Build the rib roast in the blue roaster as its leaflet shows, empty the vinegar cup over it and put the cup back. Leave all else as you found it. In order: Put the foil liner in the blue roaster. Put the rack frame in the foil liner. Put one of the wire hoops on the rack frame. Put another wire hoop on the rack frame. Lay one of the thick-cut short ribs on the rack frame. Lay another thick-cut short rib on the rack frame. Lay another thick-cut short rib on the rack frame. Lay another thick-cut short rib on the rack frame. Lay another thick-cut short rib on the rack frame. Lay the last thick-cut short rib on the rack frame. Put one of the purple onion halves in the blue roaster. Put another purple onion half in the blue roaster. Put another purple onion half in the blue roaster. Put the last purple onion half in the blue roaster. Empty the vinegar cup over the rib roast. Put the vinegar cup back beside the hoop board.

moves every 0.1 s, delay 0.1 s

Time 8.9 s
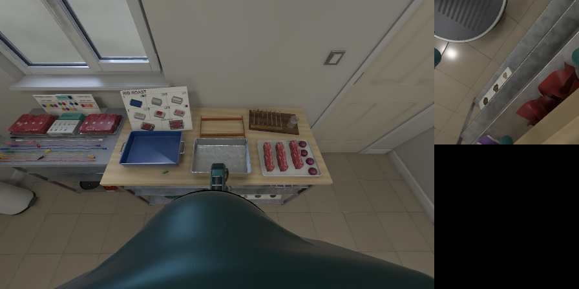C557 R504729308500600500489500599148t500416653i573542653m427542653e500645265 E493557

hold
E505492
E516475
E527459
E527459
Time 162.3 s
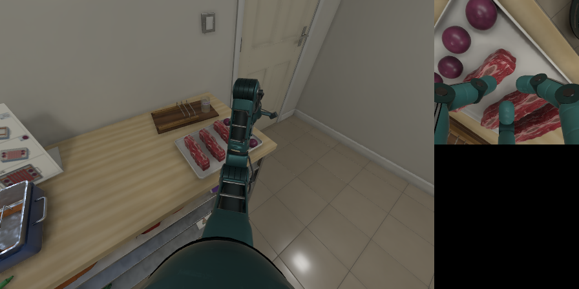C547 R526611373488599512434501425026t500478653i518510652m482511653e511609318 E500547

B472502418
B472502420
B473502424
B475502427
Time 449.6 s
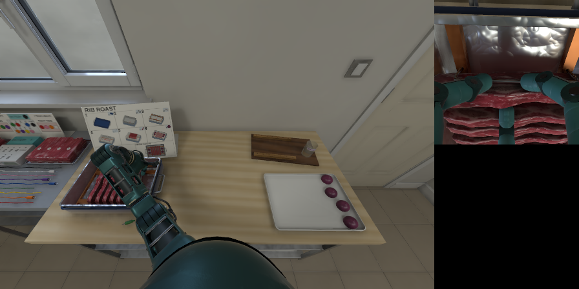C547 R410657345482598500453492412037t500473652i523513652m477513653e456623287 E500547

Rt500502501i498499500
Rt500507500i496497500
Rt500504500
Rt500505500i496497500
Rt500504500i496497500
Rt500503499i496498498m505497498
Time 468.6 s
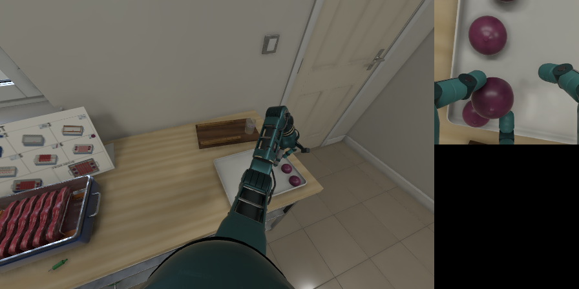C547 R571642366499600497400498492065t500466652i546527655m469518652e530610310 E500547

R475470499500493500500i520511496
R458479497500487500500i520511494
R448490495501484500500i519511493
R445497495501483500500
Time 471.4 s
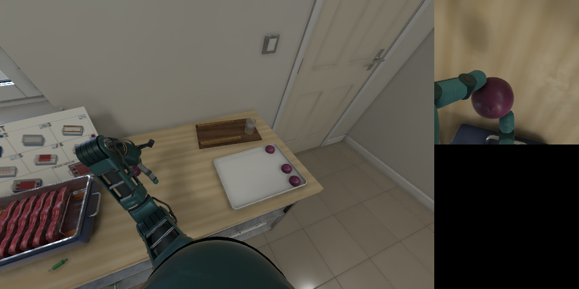C547 R422631336496600506507506400091t500466653i580546646m470518652e457625286 E500547

R449500479501484501500
R449499479502484502500
R450500479502484502500
R450500478501484502500
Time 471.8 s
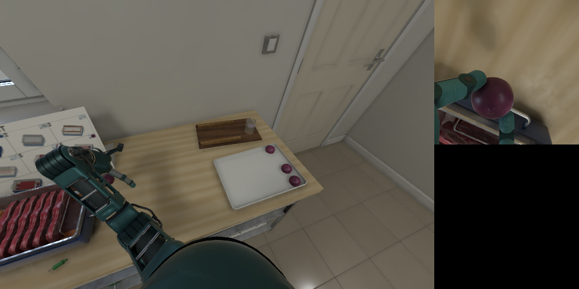C547 R397631326494600507534509406091t500466653i580546646m470518652e448621280 E500547

R451499478501484502500
R453499479502485502500
R461501482502487502500
R472503487501490502500
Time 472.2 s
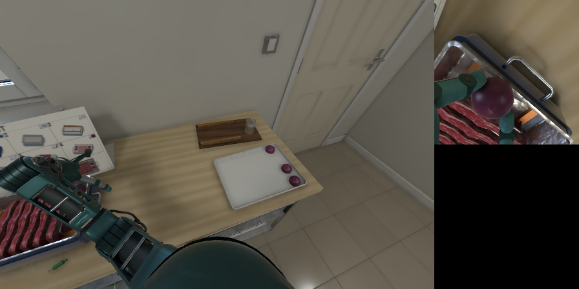C547 R376631317491599507554511416091t500466653i580546646m470518652e440616275 E500547

R485502494
hold
hold
hold
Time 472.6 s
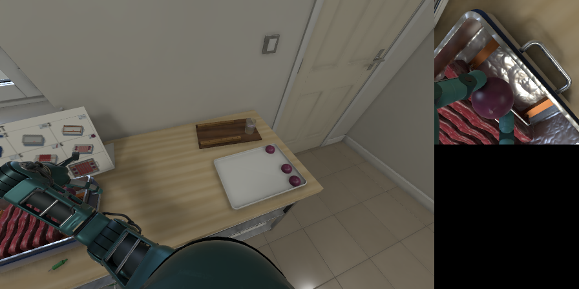C547 R370632314489599507559512420091t500466653i580546646m470518652e437614273 E500547

hold
hold
hold
R501500500
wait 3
R501511499500499500500
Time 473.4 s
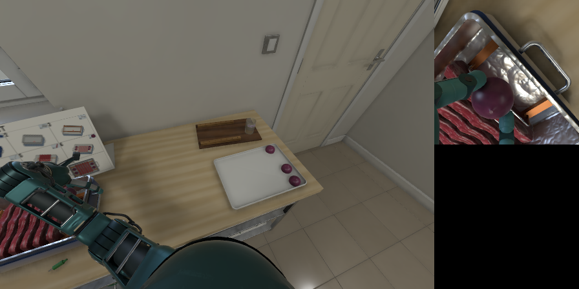C547 R371632314489599507559512420091t500466653i580546646m470518652e437614273 E500547

R501522499
R501528499
R501526499
R502524499501499500500
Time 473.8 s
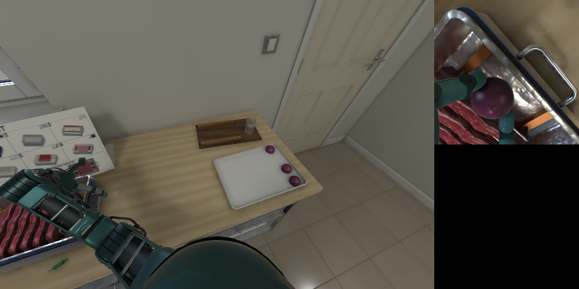C547 R371641314489599507559512421091t500466653i580546646m470518652e440618272 E500547

R501521499
R501516500
R501513500
R500510500
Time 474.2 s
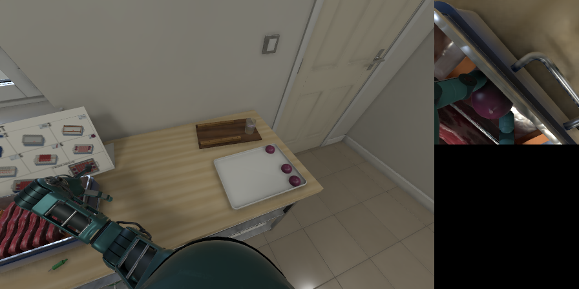C547 R371650314489599508560513421091t500466653i580546646m470518652e443622270 E500547

R500509500
R500505500
hold
R500500500
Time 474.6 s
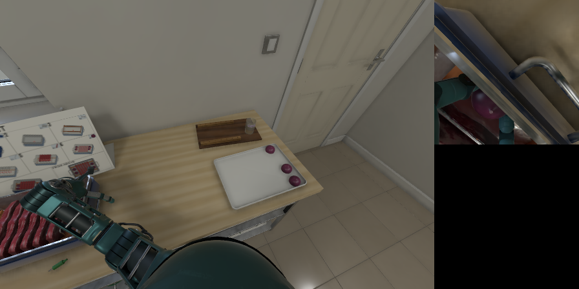C547 R371653314489599508560513421091t500466653i580546646m470518652e444623270 E500547

hold
Rt500495500i512507493m496503500
Rt500491500m493504500
Rt500489500i511506493m490506500
Rt500494500i508505495m494503500
Rt500497500i507504495m501500500
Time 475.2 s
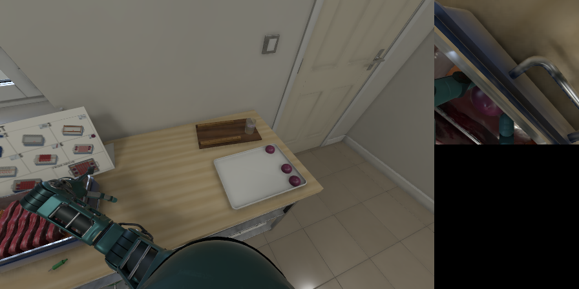C547 R371653314489599508560513421109t500460652i591553639m462522652e444623270 E500547

Rt500501500i506503496m504498500
Rt500505500i504502496
Rt500509500i503502498
Rt500507500
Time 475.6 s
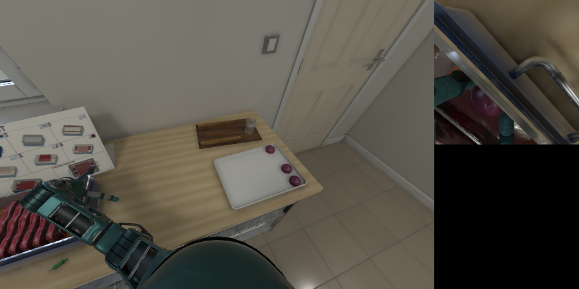C547 R371653314489599508560513421111t500462652i597556635m465520653e444623270 E500547

Rt500500501
Rt500495501
hold
Rt500497500
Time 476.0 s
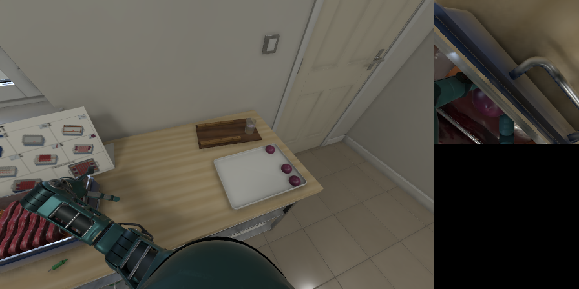C547 R371653314489599508560513421112t500463653i600558634m465520653e444623270 E500547

R500499500
R500495500
R500489500
R500484500
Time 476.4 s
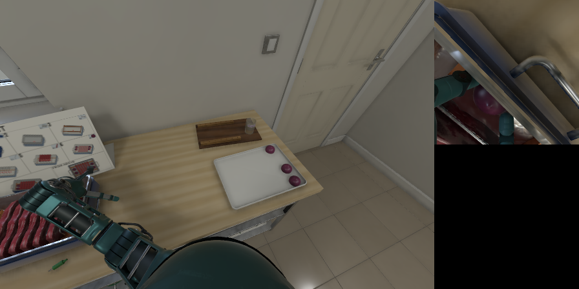C547 R371651314489599508560513421113t500462653i600558634m465520653e444623270 E500547

R500479500
R500471500
R500465500
R500466500
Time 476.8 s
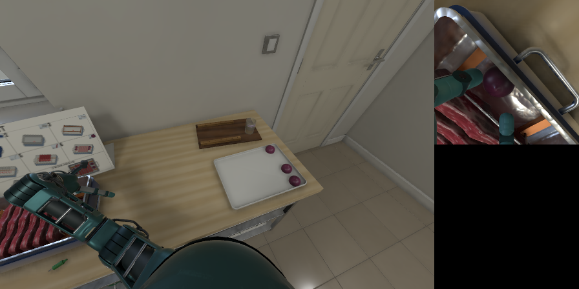C547 R371641314488599508560513421113t500462653i600558634m465520653e441620271 E500547

R500473500
R500485500
R500495500
hold
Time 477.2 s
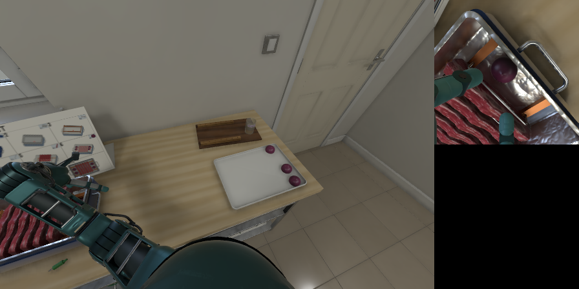C547 R371632314488599508560513421113t500462653i600558634m465520653e438615273 E500547

hold
R513497505499505499500t500496500i468482519m498501500
R528494511499510499500i463479519
R540495516499515500500
R547498518498517500500i483490504
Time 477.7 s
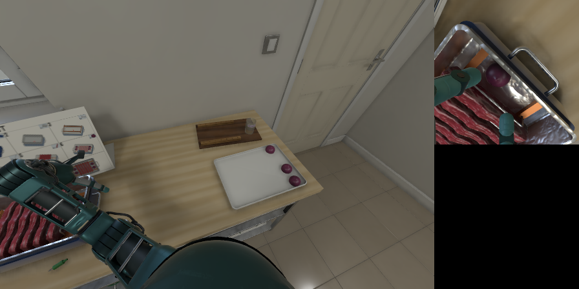C547 R377630316490599508554512417098t500459653i578545649m464521653e439616274 E500547

R550500519498518499500i488493501
R550500520499518499500i490494500
R550500519500518499500i490494500
R551500518500518499500i490494500
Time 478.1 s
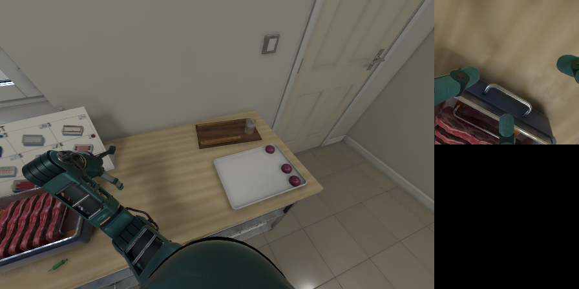C547 R397630324491599508531511406084t500458653i557533653m463521653e447622278 E500547

R551500518500518500500i490494500
R551500517501518500500i490494500
R552500516502518500500i490494500
R552500515502517500500t500501500i499500500m501499500
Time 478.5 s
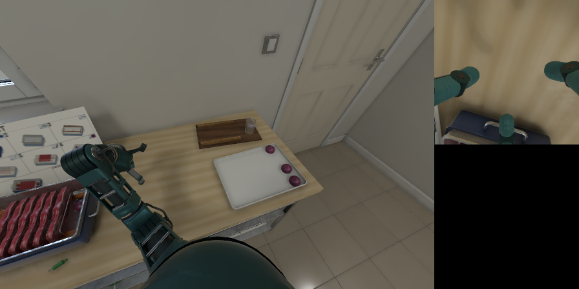C547 R419630332493599511505511401075t500458653i546526653m463521653e455626282 E500547

R552500515502517500500t500505499i496498500m507496499
R551500514503517500500t500500499m500500499
R551500514503517500500t500499500i496497500m499501500
R552500513503517500500t500499500i499499499m498501500
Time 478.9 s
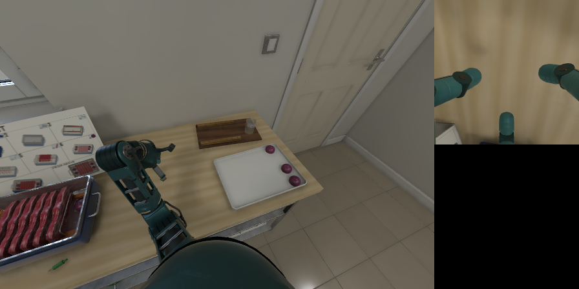C547 R439630337495599515483514402068t500460652i541524653m466519652e465631285 E500547

R552499512503517500500t500499501i497498500m498501501
R552500511503517499500t500499500
R552500511503517499500t500499500
R552500511503517499500
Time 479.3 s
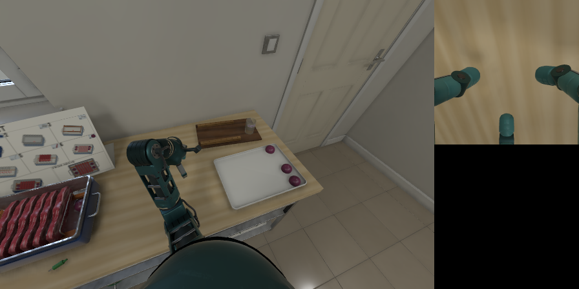C547 R464630344499598521456519412068t500458653i537522653m464521653e474633287 E500547

R552500510502518499500
R552500509501518500500
R552499509501518500500
R552499509501518500500
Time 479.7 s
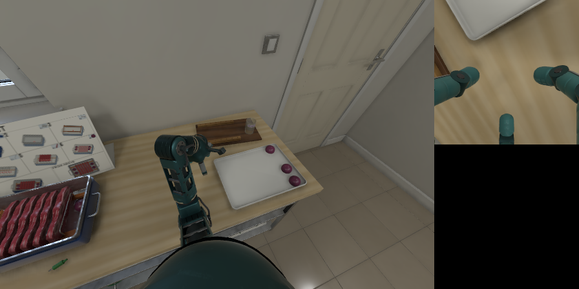C547 R487630348505597523435521427068t500458652i537521653m463521653e484634291 E500547

R552500508500518500500
R553500507499518500500
R553500506500518501500
R553499506500518501500
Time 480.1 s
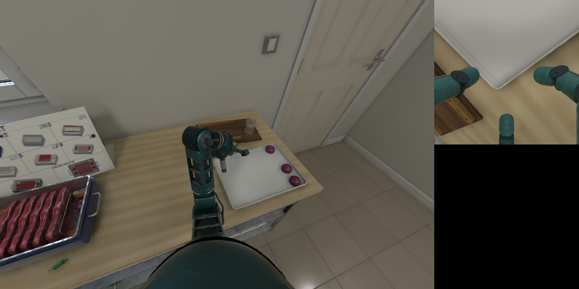C547 R507630351510597522419520444068t500458652i537521653m463521653e494633295 E500547

R553499505499519502500
R553499505499519502500
R553500504499519502500
R553500503499520502500
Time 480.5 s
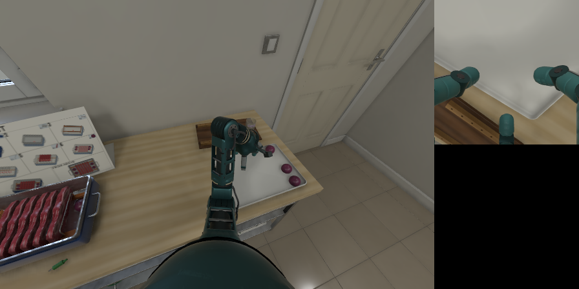C547 R530629353512598517407517468068t500458652i537521653m463521653e506629300 E500547

R553499503499521503500
R553499502499521503500
R554499502499521503500
R553501501498522504500
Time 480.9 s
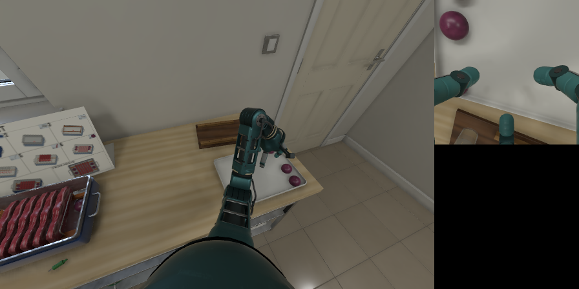C547 R556629355512599511401511501068t500458652i536521653m463521653e519622305 E500547

R549506501497522506500
R543513501496521507500
R529520501495517508500
R514523501495511508500
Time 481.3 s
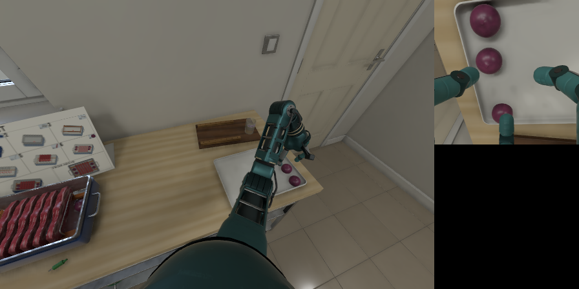C547 R574631355506600504404505529068t500458652i536521653m463521653e532610309 E500547

R503516501497505505500
R500505501500502501500
hold
hold
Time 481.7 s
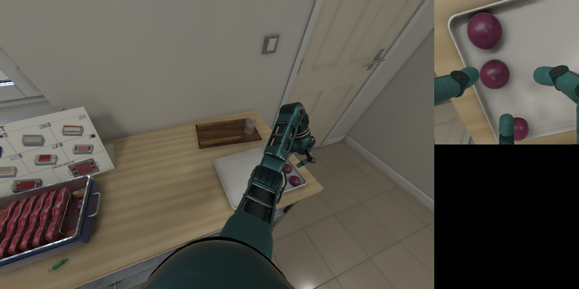C547 R580639355497600498410498543068t500458652i536521653m463521653e537605310 E500547

hold
hold
R500514499
R500527498499500500500
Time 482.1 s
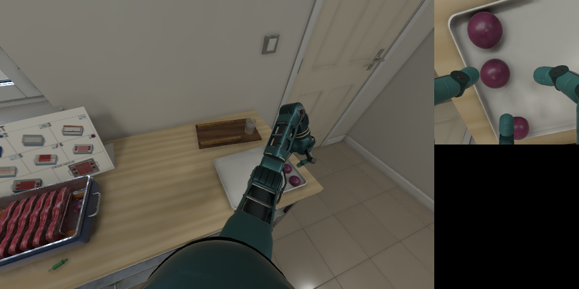C547 R580639355498600499410498543068t500458652i536521653m463521653e536606310 E500547

R500529497
R500523499
R500520499
R500518500
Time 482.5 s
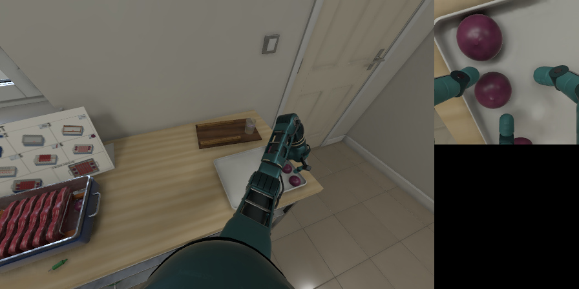C547 R580650354497600497410499543068t500458652i536521653m463521653e535610308 E500547

R500511500
hold
R500500500
hold
Rt500503500i497498500m503498500
R500501500t500508500i492496500m508496500
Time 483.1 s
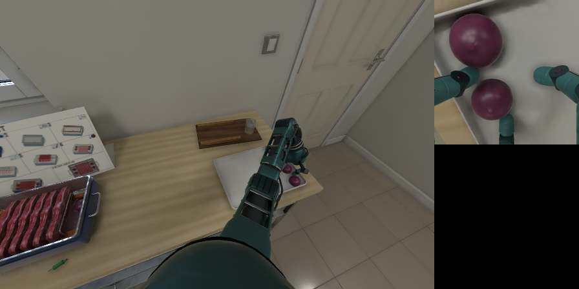C547 R580654354497600498410499543068t500458652i536521653m463521653e535612307 E500547

Rt500512500i490494500m510494500
R499502500t500503500i496498499m504498499
R500503500t500505498i493496497m508495497
Rt500507497i491495496m512493495
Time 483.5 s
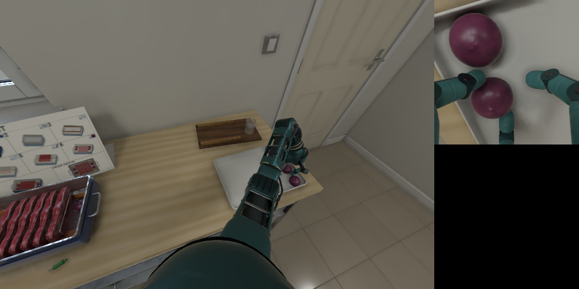C547 R580655355498600498410499543053t500464653i528516652m468518653e535612307 E500547

R500503499
Rt500509498i494497498m512493497
R500501499
Ri499499500
